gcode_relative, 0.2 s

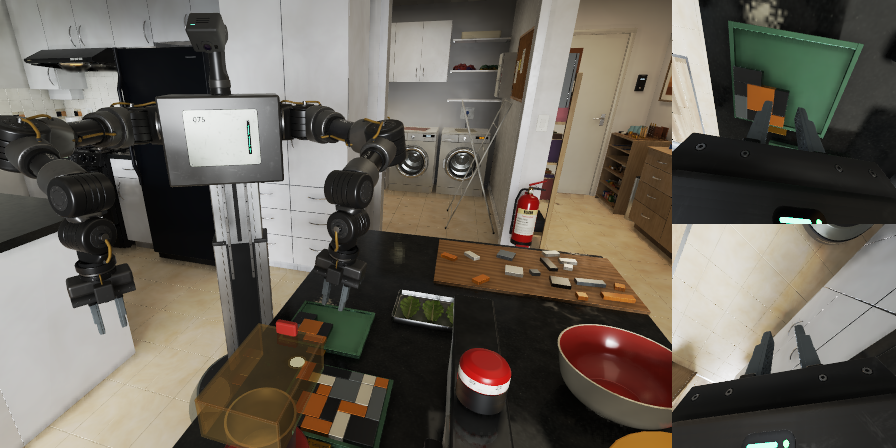R 590 -226 1012, 0 0 -100, -45 90 0, 30. L 578 257 998, -8 -15 -99, 53 83 -17, 32. Base. Camera 1329 118 1496, -92 18 -36, 19 98 0

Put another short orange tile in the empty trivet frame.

T2 G91 G1 X-23.9 Y40.0 Z5.4 A1.2 B-0.7 C-3.6 S37.8
